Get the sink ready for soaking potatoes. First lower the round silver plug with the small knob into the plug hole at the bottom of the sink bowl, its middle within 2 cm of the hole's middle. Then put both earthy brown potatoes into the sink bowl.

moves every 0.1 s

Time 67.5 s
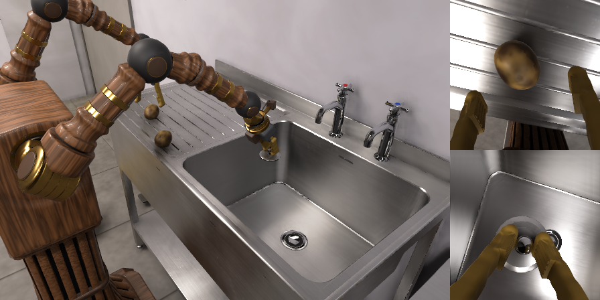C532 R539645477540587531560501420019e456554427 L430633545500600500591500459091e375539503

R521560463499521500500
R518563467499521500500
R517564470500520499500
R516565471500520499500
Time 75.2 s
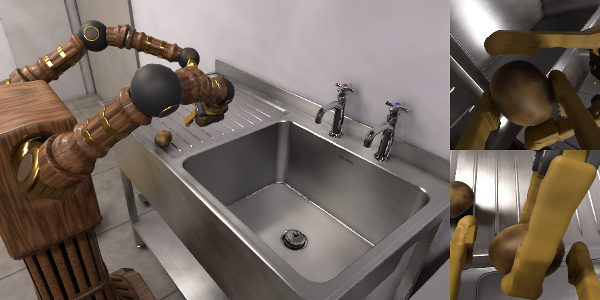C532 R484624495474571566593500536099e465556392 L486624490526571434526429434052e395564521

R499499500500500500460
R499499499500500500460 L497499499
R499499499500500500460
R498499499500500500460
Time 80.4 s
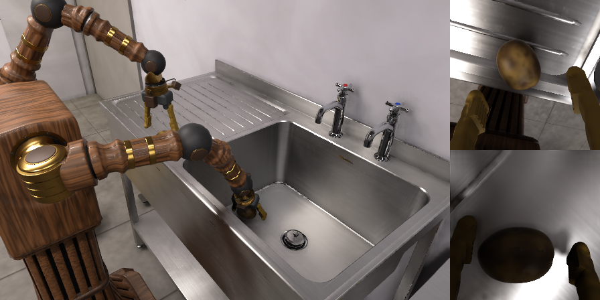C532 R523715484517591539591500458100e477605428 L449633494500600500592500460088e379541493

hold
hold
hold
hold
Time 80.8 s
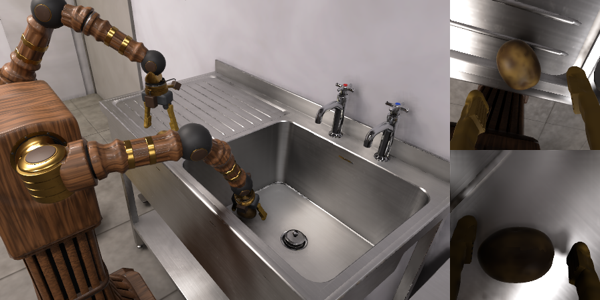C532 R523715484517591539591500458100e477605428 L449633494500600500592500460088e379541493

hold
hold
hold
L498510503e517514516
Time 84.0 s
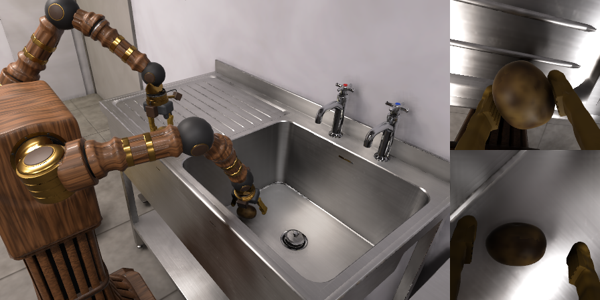C532 R522706483515589542593501464100e479596422 L449642497505600494588493454051e381544507

R494431489507486500500 L508466497489515489500
R493427489507485500500 L512468496488515489500
R493425488507485500500e497468470 L515471495487516488500
R492424489507484501500e495471472 L519475495487516488500
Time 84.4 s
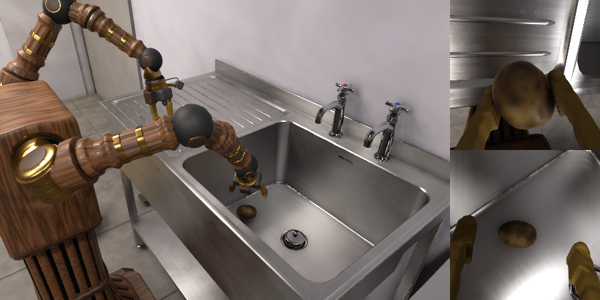C532 R521684480509586551598502479100e478582408 L453632496515597480578476442051e375543518

R492424488507484501500e493473474 L523478495487516488500
R490424488507484500500e493478473 L527482494488515487500
R487425488507484500500 L530485494488515487500
R482426489507483500500 L533489493488515487500
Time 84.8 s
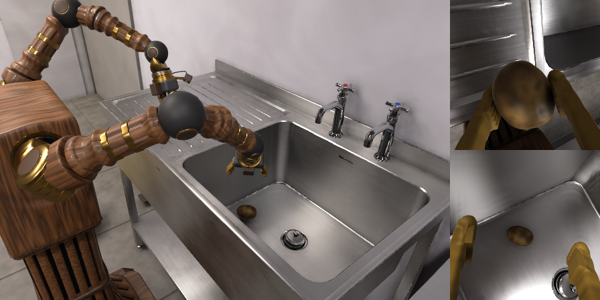C532 R518660476500582558600503496100e474570396 L461626494522591464563459434051e377549528

R477427490507483500500 L535492493487516488500
R469431492507483500500 L538495493487516488500
R460435494507483500500 L539497493487515488500
R450444499507483500500 L537498493488514488500
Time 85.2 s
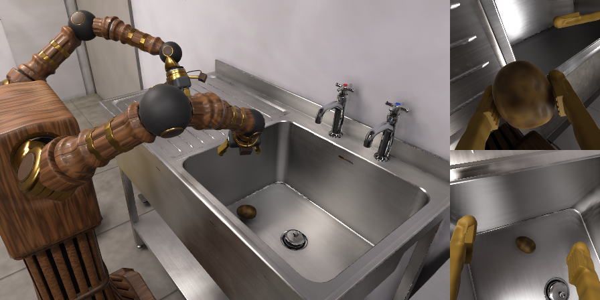C532 R512641474491577563599502512100e469562384 L472624492525583450547444431051e384561535

R443452506506484500500 L533498493489513489500
R443464520506486501500 L527499494491511491500
R447474534505488501500 L521499495493508492500
R457484544504491501500 L512500496496505495500
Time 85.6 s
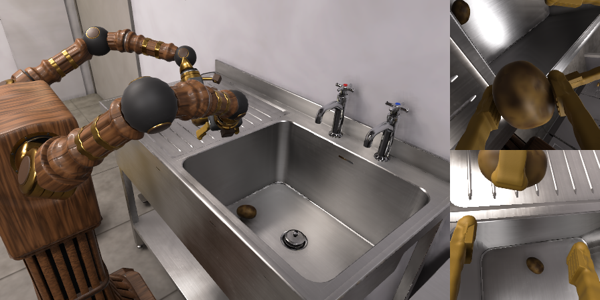C532 R493626479479572566595500530100e464557380 L484624490525573436529431433051e393573535

R468492545502493501500
R478496539502496500500 L500499498
R485499530
R490499518501499500500
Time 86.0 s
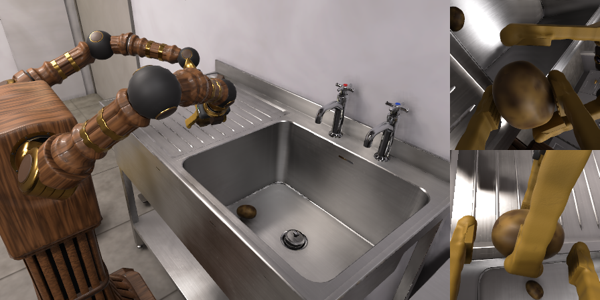C532 R485624491475571566593500536100e465556390 L486624490525571434526429434051e394575534

hold
R497499502 L497499499
R498499499501500500460
R499499499501500500460
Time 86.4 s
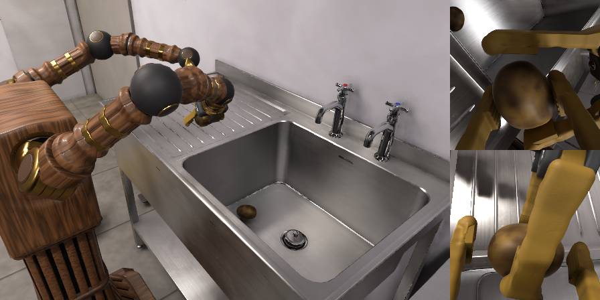C532 R484624495474571566593500536100e465556392 L486624490525571434526429434051e394575534

R499499499500500500460
R499499499500500500460
R498499499500500500490
R498499498500500500490
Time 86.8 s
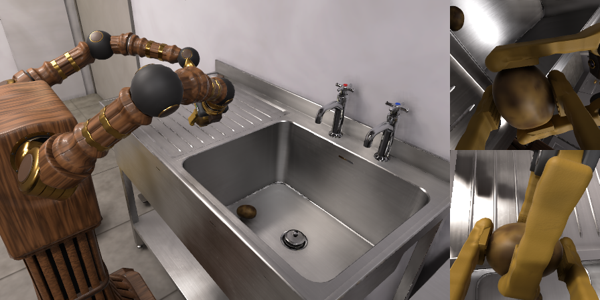C532 R484624495474570566593500536070e465556392 L486624490525571434526429434051e394575534

R498499498500500500490
hold
hold
hold
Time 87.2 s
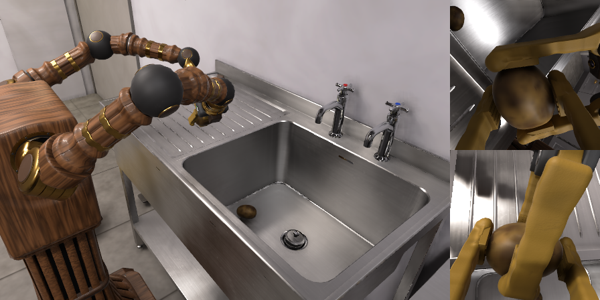C532 R484624495474570566593500536070e465556392 L486624490525571434526429434051e394575534

hold
hold
hold
hold
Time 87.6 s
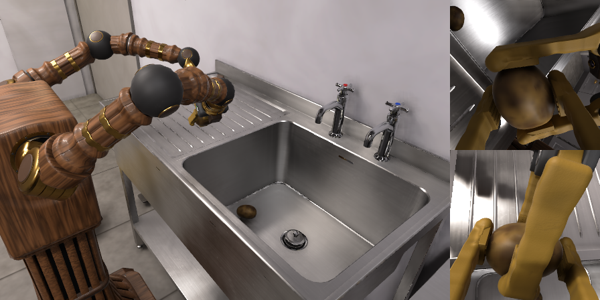C532 R484624495474570566593500536070e465556392 L486624490525571434526429434051e394575534

hold
hold
hold
L498499499500500499528
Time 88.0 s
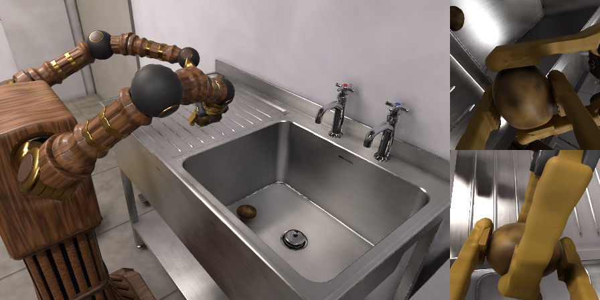C532 R484624495474570566593500536070e465556392 L486624490525571434526429434051e394575534

hold
hold
L497500499500500500500
hold
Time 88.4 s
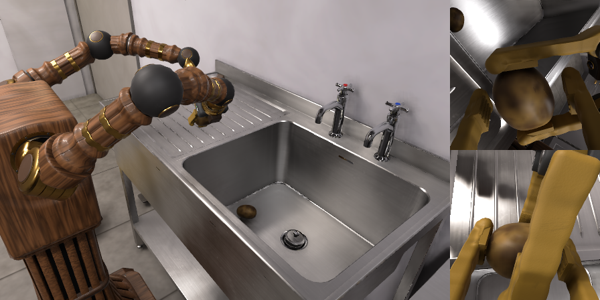C532 R484624495474570566593500536070e465556392 L486624490526571434525429434079e394575535

R501503495499502500500 L495495504501499501500
R504508489498505500500 L492486512503498502506
R509515482496509501500 L487476523506497503500
R514519476494513501500 L481468533509496505506
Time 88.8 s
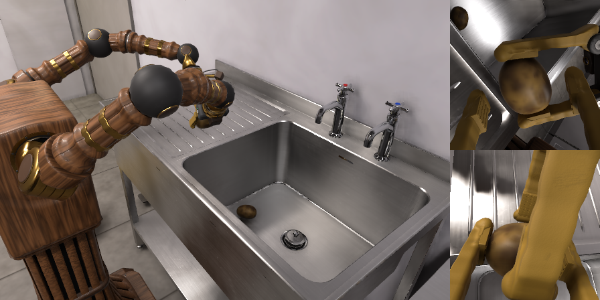C532 R485626493477571566595501532070e465556391 L485621493526573436528431433085e392572535

R521523471493516501500 L471470541511494506500e487486507
R527525466491518502500 L461478547512493507503e478483514
R533526463491520502500 L451490549513493507500e470483520
R538527462490521502500 L445500549513493507503
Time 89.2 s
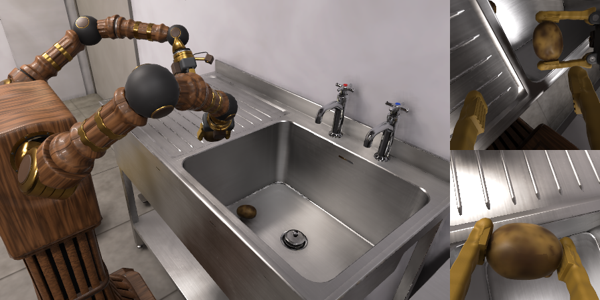C532 R493634483486576563599506514070e464555388 L475613507525581447537442427091e382563539

R539530462490522502500 L441506547513493507500
R538535464489523502500 L439510546513493507500
R534544468489523502500 L438511546513493507500
R530551471489523502500 L438511546513494508505
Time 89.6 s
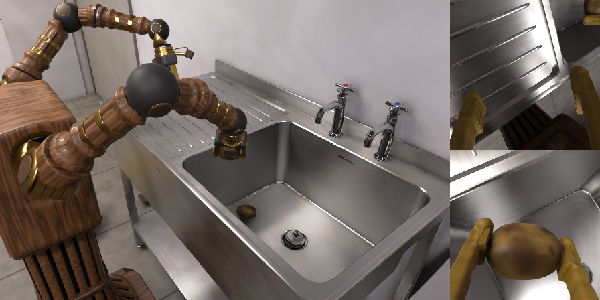C532 R506645472499583556599509489070e464555390 L457615522523589461546455424094e366555545

R526558474490522502500 L441510544512494508500e469495512
R522562477490522501500 L444510542511494507500
R519565480490522501500 L451509536510495506500
R515567482490521501500 L458507530509496505500
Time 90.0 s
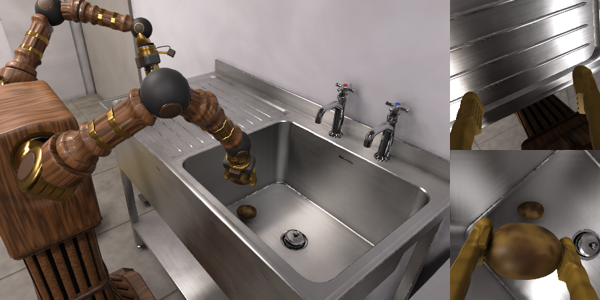C532 R514665465509588546593509465070e469561399 L440619536519595473554468422099e351551549

R513568484491520502500 L470505521506497504500
R512569485491520502500
R511568486491520502500
R510566487491519501500 L497500501501500501500
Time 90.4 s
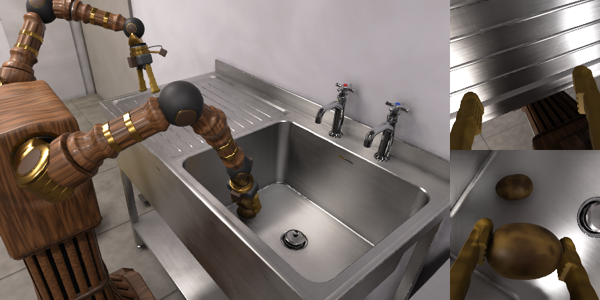C532 R518686460515593534583507445070e474572411 L433620541516596479557473422099e346549549

R508562488492517501500
R507556489493516501500 L498499499
R506548490494514501500
R505540492495512501500
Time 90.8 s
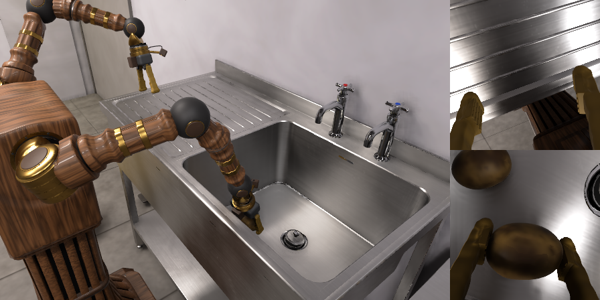C532 R521705457519596523571503430070e477586422 L432620542516597479557474422099e346549549

R503531493496509500500
R502523494497507500530
R501515496
hold
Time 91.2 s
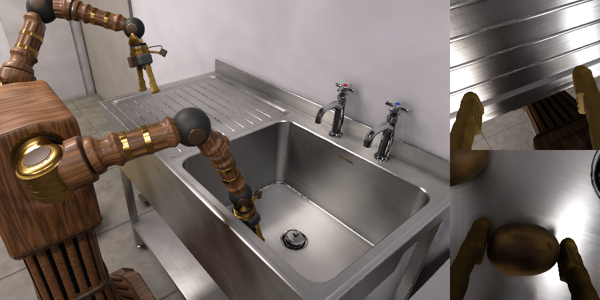C532 R523714455520597517565500424082e477594426 L432620542516597479557474422099e346549549

hold
hold
hold
hold
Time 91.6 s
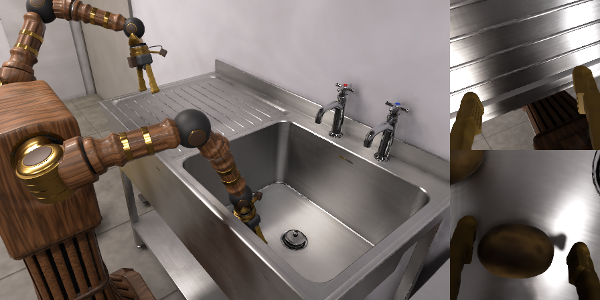C532 R523715455520597517565500424100e477595427 L432620542516597479557474422099e346549549

hold
R499499497
hold
hold
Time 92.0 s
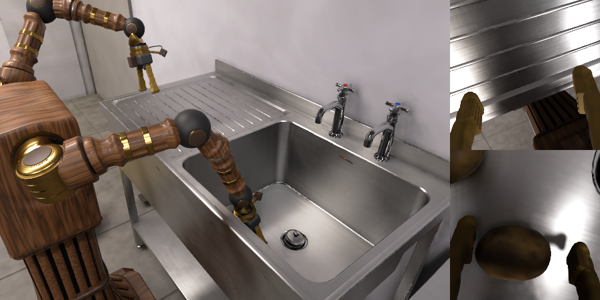C532 R523715455520597517565500424100e477595427 L432620542516597479557474422099e346549549

hold
hold
R499497498
R498488498
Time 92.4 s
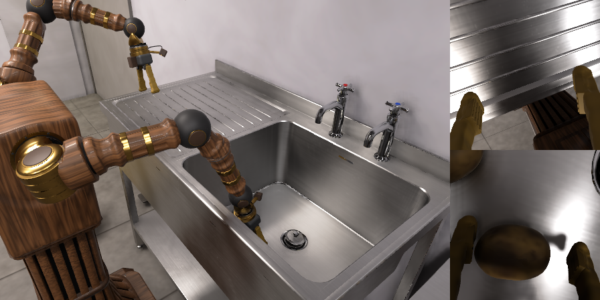C532 R523715455520597517565500424100e477595427 L432620542516597479557474422099e346549549

R498476498
R498461497
R498449497500501501500
R498440495499501501500
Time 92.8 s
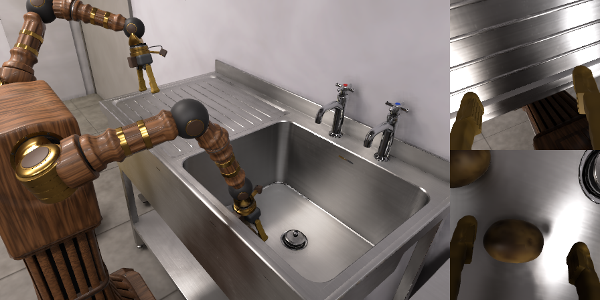C532 R523706455520596517565500424100e475586426 L432620542516597479557474422099e346549549

R499434493498502502500e482460508
R499431491498502502500e479460509
R500429490497502503500e478463508
R498429488497502504500e477466506
